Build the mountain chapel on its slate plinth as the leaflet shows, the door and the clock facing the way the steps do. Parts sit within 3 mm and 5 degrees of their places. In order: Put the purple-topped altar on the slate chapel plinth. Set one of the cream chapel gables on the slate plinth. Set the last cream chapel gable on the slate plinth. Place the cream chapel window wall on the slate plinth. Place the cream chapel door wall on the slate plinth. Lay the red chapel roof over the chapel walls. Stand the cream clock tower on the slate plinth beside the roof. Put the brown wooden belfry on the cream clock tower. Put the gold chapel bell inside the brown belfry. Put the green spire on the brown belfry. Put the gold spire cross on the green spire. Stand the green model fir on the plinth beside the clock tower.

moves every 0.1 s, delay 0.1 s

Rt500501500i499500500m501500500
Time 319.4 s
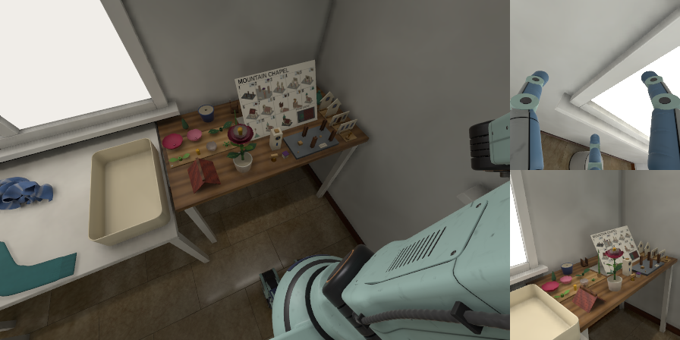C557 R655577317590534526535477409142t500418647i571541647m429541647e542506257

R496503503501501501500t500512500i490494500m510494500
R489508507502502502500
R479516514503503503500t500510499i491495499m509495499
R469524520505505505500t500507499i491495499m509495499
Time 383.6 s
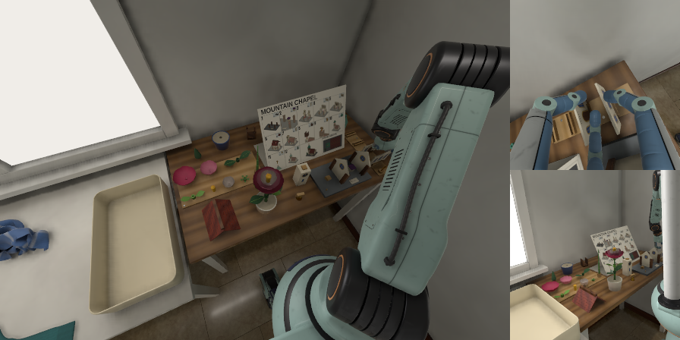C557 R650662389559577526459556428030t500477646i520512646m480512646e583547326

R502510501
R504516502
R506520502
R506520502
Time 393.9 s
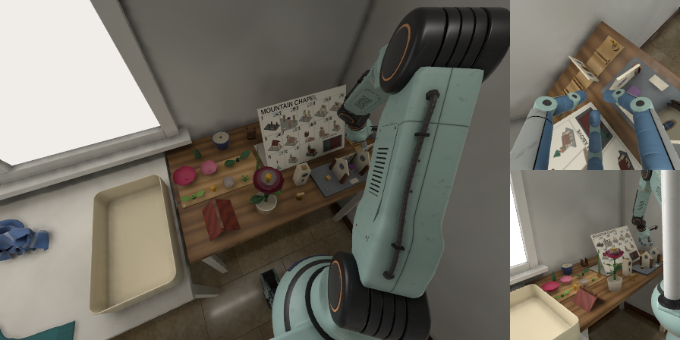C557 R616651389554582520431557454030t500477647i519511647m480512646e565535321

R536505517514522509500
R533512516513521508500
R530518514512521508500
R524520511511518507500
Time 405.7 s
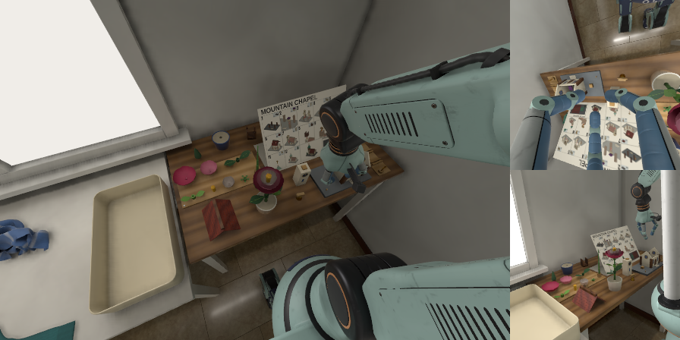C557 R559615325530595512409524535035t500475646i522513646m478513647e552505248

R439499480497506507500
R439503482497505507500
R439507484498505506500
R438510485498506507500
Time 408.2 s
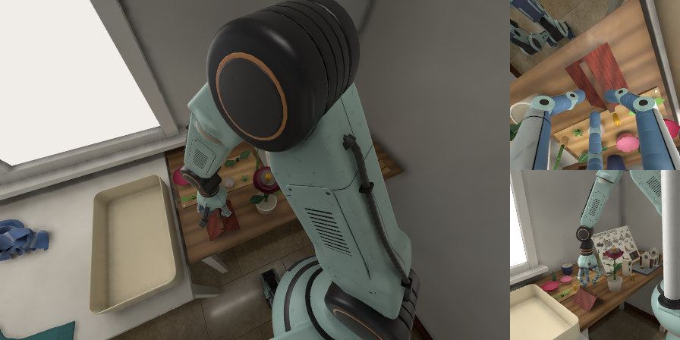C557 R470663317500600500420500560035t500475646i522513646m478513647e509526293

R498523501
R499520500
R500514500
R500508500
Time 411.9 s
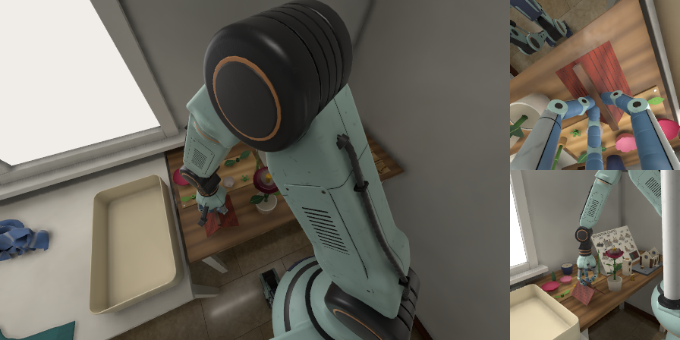C557 R469663319500600500421499561005t500492645i515509646m494501643e509527294

R508466536506509506500t501516490i474481480
R511462541507510506500
R514461544507510506500
R517460545508511506500
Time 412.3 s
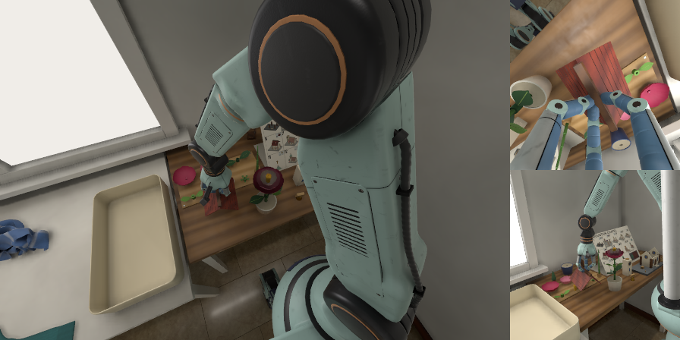C557 R472649333492599509429488569005t500492645i515509646m494501643e520520292

R519461544508511505500
R522462543508511505500t501516490i473481479
R525463544508512505500t501516490
R528465542507512504500t501516490
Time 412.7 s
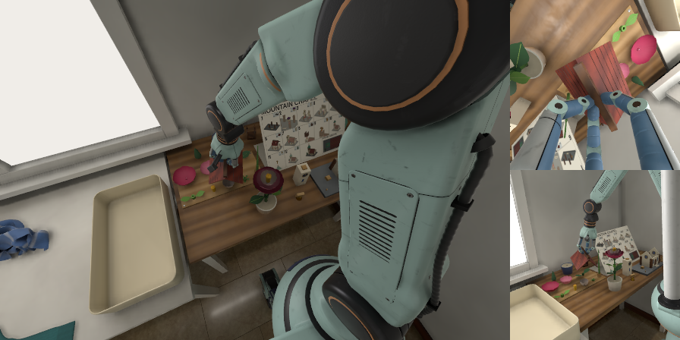C557 R480632353485596522443474578005t500492645i515509646m494501643e531515288

R531466541507512503500t501516490i474482480
R534467540507512502500t501516491
R537469538506512502500t502516490i473482479
R540471536506512502500t502515490
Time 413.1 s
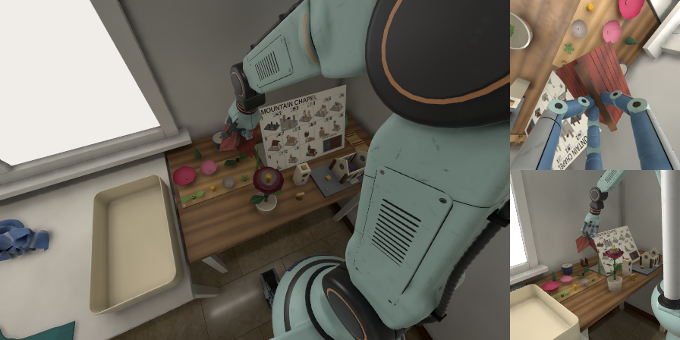C557 R494617372485593534460463584005t500492645i515509646m494501643e538512285

R544473534506512501500t502515490
R548477531504513501500t502515491
R551480529503514501500t502516491
R553484526503513500500t502516491
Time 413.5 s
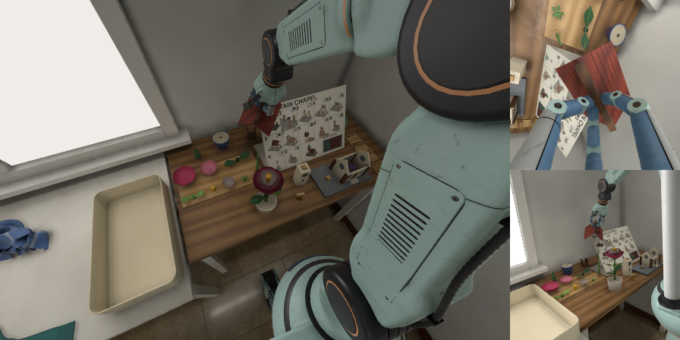C557 R513605387489590543477456587006t500492645i514509646m494500643e543511285

R556488522502513500500t502516491i473482479
R558493517500514500500t502516491
R560498513499514499500t502516491
R560504507498513499500t502516491
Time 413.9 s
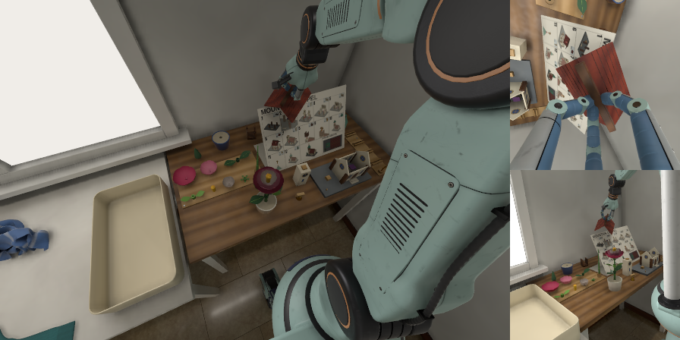C557 R538599397497589546495454589006t500492645i514509646m494500643e547512287

R561509502497513500500t502516491i473482479
R559515496495514500500t502516491
R558520491494513500500t502515491
R555525486493512501500t502515491m519493487
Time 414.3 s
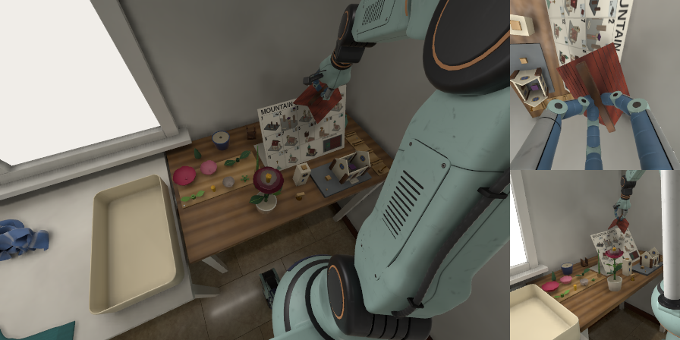C557 R565603398505591541513458590006t500492645i514510646m493500643e552514292

R551529482492512502500t502515491
R548533478491512502500t502515491
R544534476491511502500t502515491
R540537472490511503500t502515491
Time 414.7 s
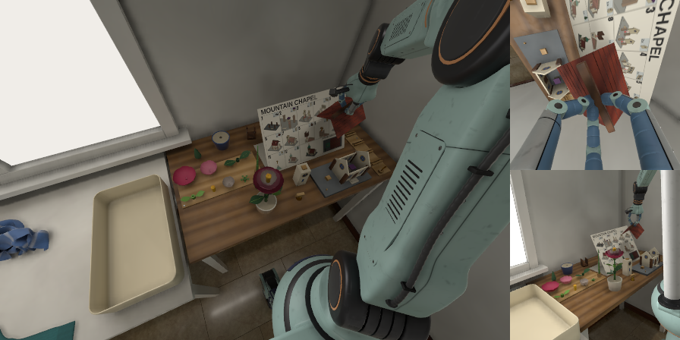C557 R588615390509595529530470590006t500492645i514510646m493500643e559517298

R537539470490511504500t502515491m519494486
R532539470491509503500t502515491
R527537473491508503500t502515491
R518533480493506502500t502515491m520494486
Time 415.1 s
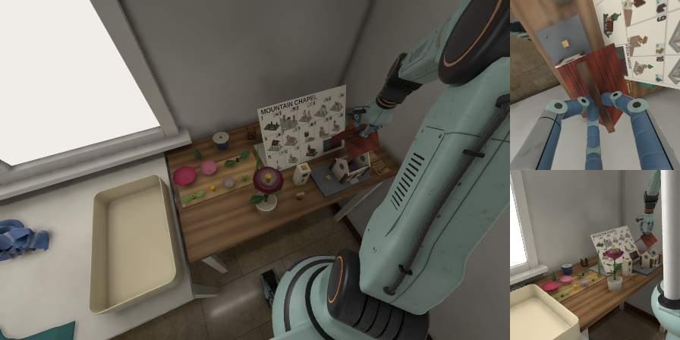C557 R604632378507599514546485588006t500492645i514510646m493500643e568522304

R510527488496503501500t502515491
R504519494t502515491
R501511498500501500500t502515491
Rt502515492
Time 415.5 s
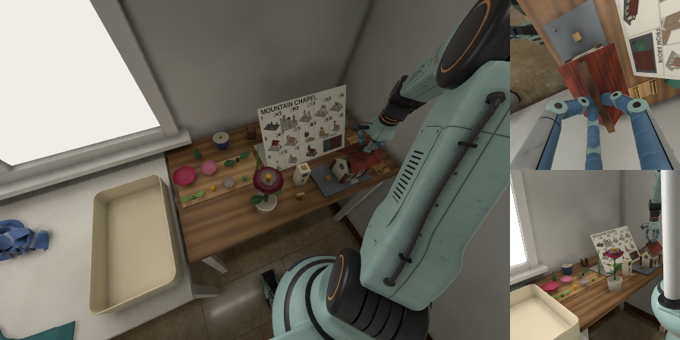C557 R610644371505600507551492586006t500492645i514510646m493500643e573526309

Rt502514492
Rt502514492
Rt502514492m520495486
Rt502514492
Rt502514492
Rt502514492
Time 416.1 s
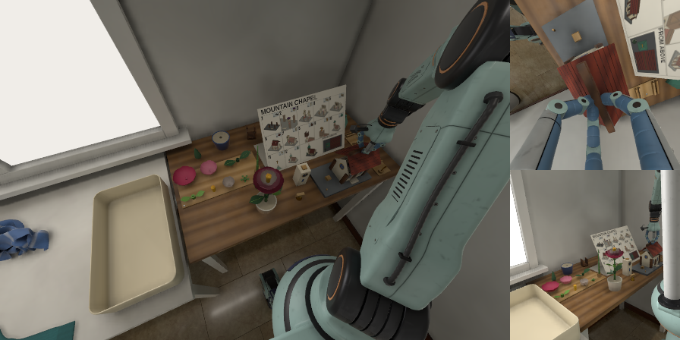C557 R610645371505600507551492585006t500491645i514510646m494500643e573527310

Rt502514492m521495486
Rt502514492
Rt502514492
R500501500t502514492
R499503500499499500500t502514492m521495485
R499506500499498500500t502514492i474481479
R499507500499497500500t502514492
R498507500499497500500t502514492m521496485
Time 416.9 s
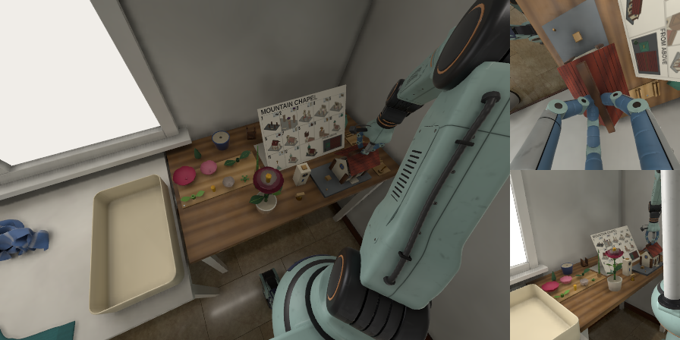C557 R610647371505600506550493586006t500491645i514510646m494500643e574527311

R499507500t502513493i474481480
R500507500t502513493
R500505499t502513493
R499503499t502513493
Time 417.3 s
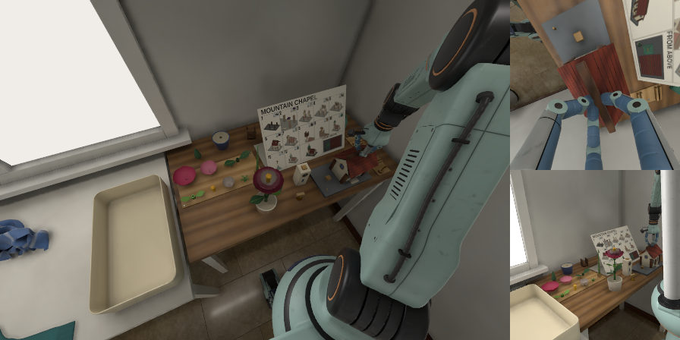C557 R609650371505600505548493588006t500491645i514509646m494500643e574529312

Rt502513493
R498501500t502513493m522496485
R498501499t502513493
R498500499t502513493
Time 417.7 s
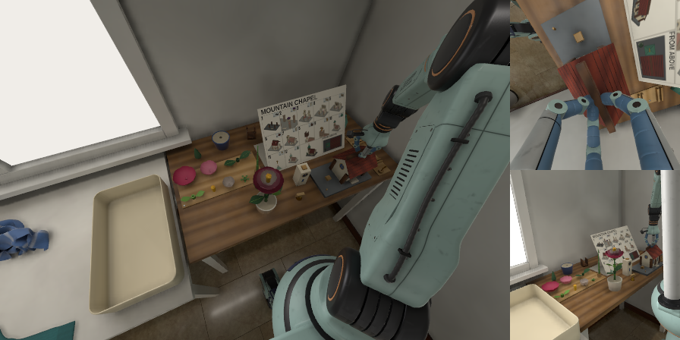C557 R609651371505600505548493588006t500491645i514509646m494500643e574529313

R499500500499500502500t502513493
R501501501498500505500t502513493
R502503501498500506500t502513493
R502504501498500505500t502513493
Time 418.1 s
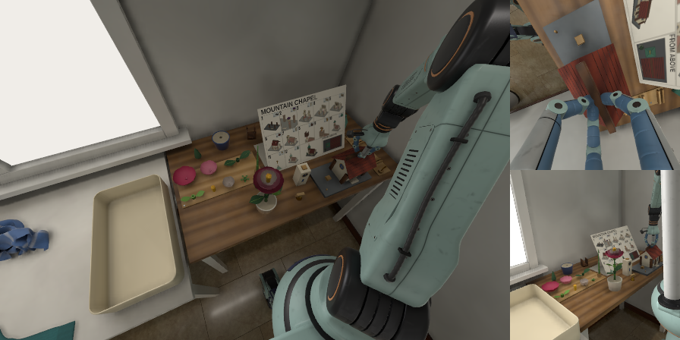C557 R608651371501600504548496588006t500491645i514509646m494500643e575530313

R502504500499500503500t502513493
R501505500t502513494
R501506501t502512494
R501505501t502512493m522497484
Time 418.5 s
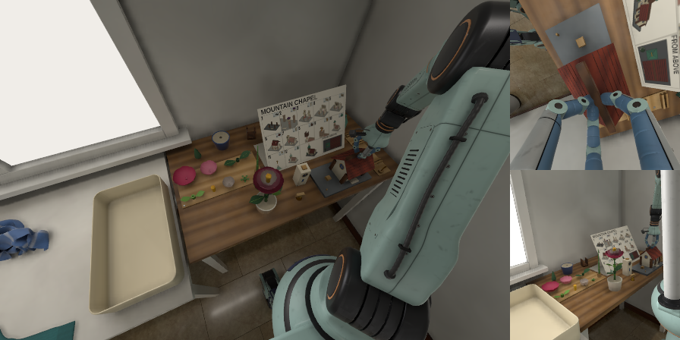C557 R609653371496600502548500588006t500491646i514509646m494500643e577532315

R500503500t502512493
Rt502512493
R500501500t502512494
R500501500t502512494
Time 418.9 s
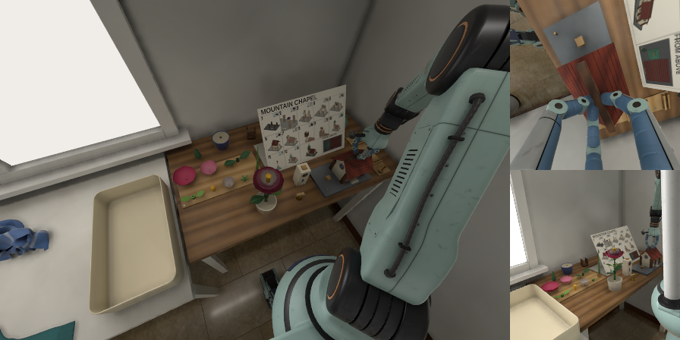C557 R609655371496600502548500588007t500491646i515510646m493500643e578533316

Rt502512494
Rt502512494
R500501500t501509495i480485486m516495489
Rt500503499i493495497m506499497
Rt500499500i501500500m499501500
Rt500497500i503501500m497502500
Rt500495500i504502500m496503500
Rt500482500i513507500m485511502
Rt500483500m482514503
Rt500488500i506503500m487511503
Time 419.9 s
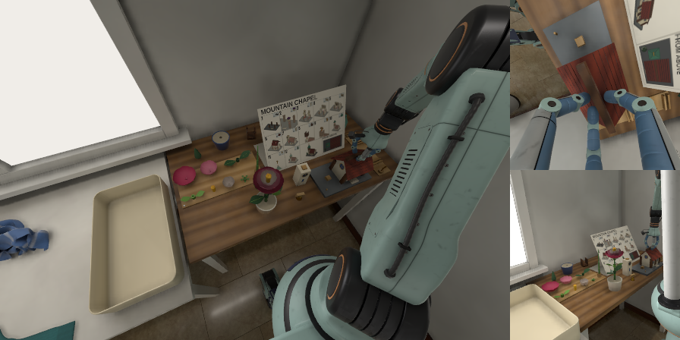C557 R609655371496600502548500588028t500479646i523514646m484506644e578533316

Rt500497500i499499500m495505502
hold
hold
Ri499499500
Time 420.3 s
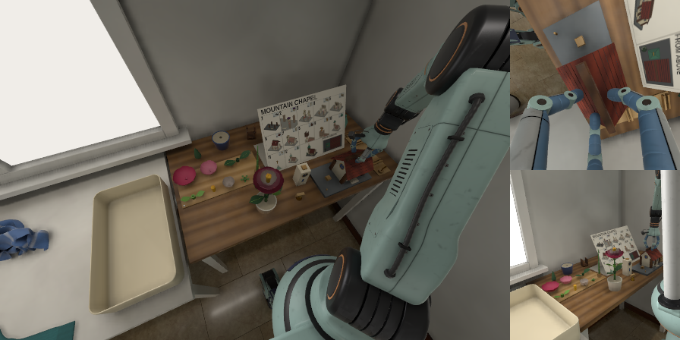C557 R609655371496600502548500588041t500472646i525515646m475514646e578533316

hold
R500497500
R500492500
R500482500
R498475499500501500500
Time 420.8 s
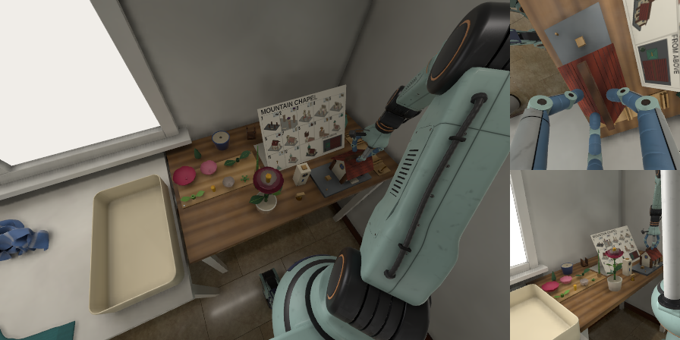C557 R609652371496600502548500588040t500472646i524514646m476514646e577532315

R490475498500505501500
R480481496500510502500t500493500i506503500m494503500
R466491493500515504500t500486500i512507500m488507500
R455501491501518505500
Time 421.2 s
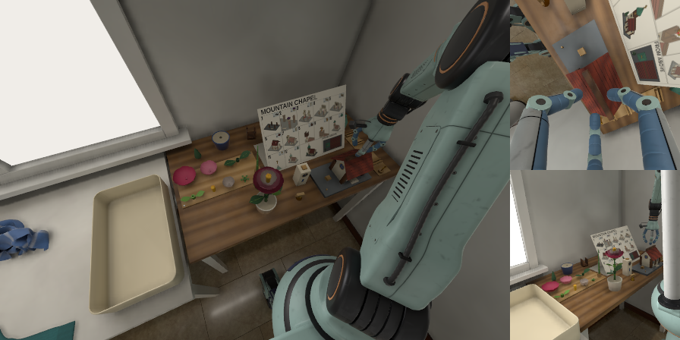C557 R603643370495600503557501582047t500469646i527516646m473515646e573527310

R448506490501520505500
R446508489501520505500
R445510489501520505500
R446511489501520505500
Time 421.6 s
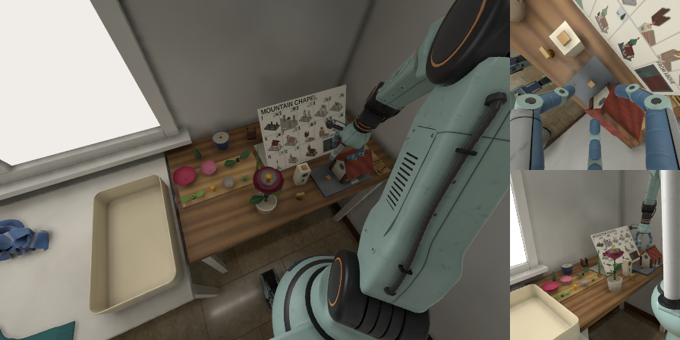C557 R580646365489599507579504561068t500458646i536521646m464521646e565522305

R449513489501519505500
R455515490502518505500
R468513493501514504500
R481509496501510503500
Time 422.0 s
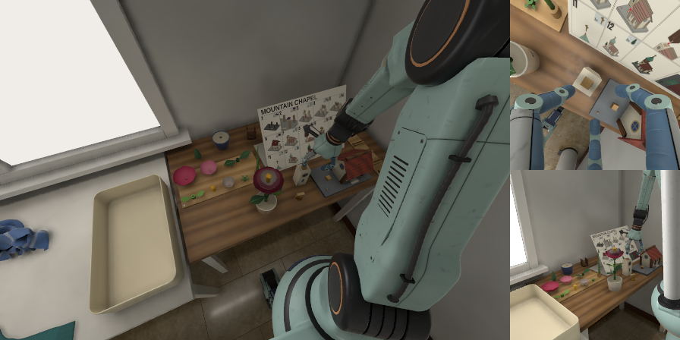C557 R559652361486598513593509537068t500458646i536521646m464521646e557520303

R491505499
R497502500
R500501500500500500500
hold
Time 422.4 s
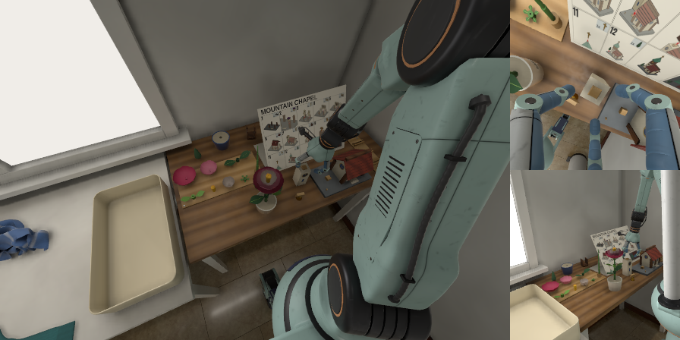C557 R555654360485598514595510531068t500458646i536521646m464521646e555520304

hold
R499504501
R498510501
R497518502
R498523503
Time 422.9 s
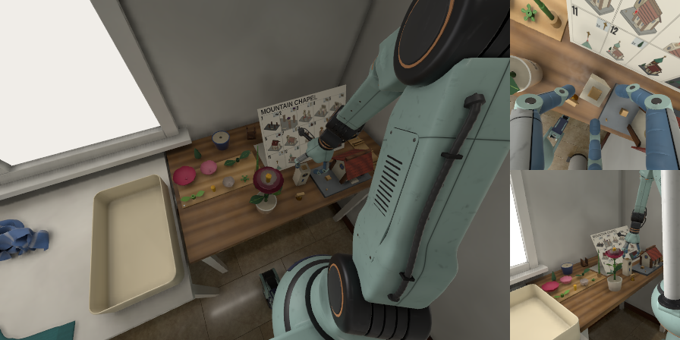C557 R554656361485598514595510531068t500458646i536521646m464521646e555521306

R498522503
R498519502500500500500
R499514501
R500508501
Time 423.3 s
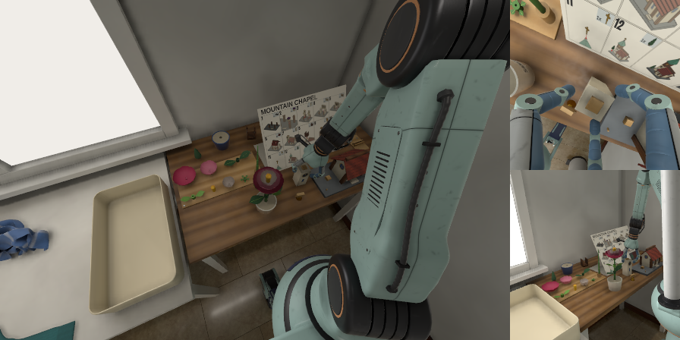C557 R553665362485598514595510531068t500458646i536521646m464521646e555527313

R500503500
hold
hold
Rt500504500i496497500m504498500
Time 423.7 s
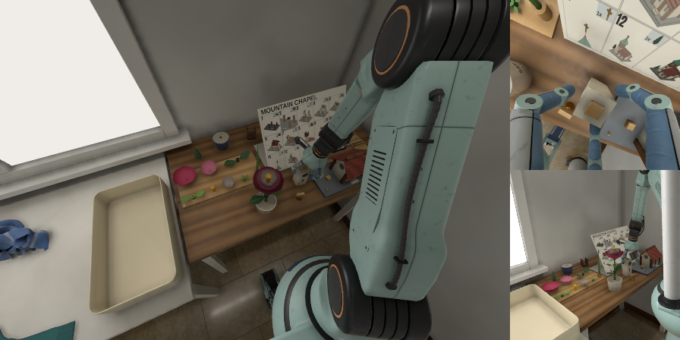C557 R553667362485598514595510531068t500458646i536521646m464521646e555528315

hold
Rt500504500m504498500
Rt500504500i496498500m504498500
Rt500504500i496498500m504497500
Rt500504500i496498500m504497500
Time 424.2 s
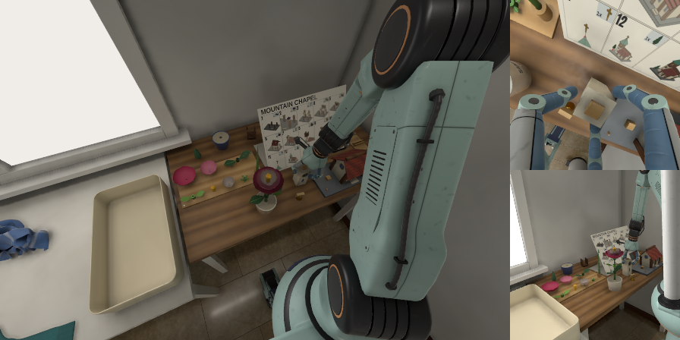C557 R553667362485598514595510531059t500463646i532518646m468519647e555528315

Rt500504500i496498500m504498500
Rt500504500i496498500m501500500
Rt500504500i500501500m500501500
Rt500504500i500501500
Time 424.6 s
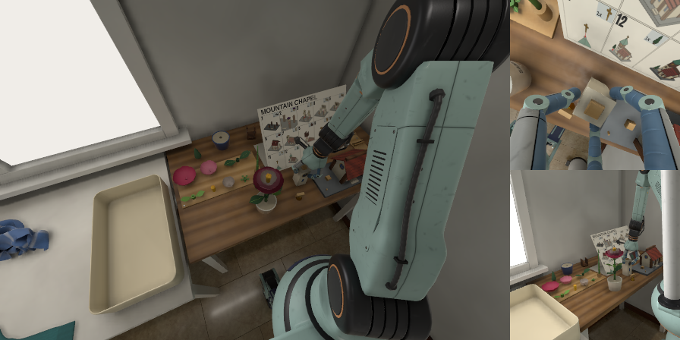C557 R553667362485598514595510531050t500468646i529516647m470517647e555528315

Rt500504501
Rt500499500i499499499m502499499
Rt500505498i491494497m509494497
Rt500510495i484490494m516490494
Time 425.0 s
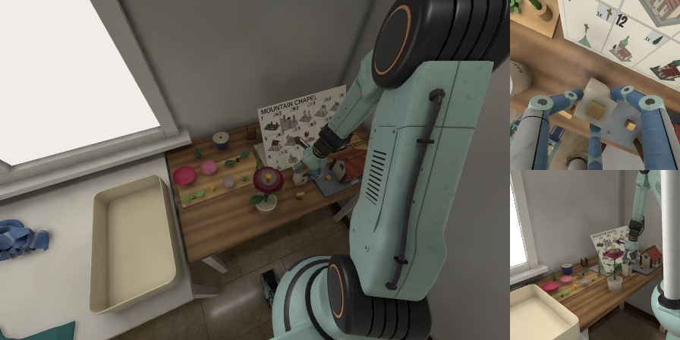C557 R553667362485598514595510531049t500471647i529517647m470518647e555528315

Rt500515494i480489492m520489492
R500497500
R500492500t500511496i481492493m520492493
R500485500t500508497
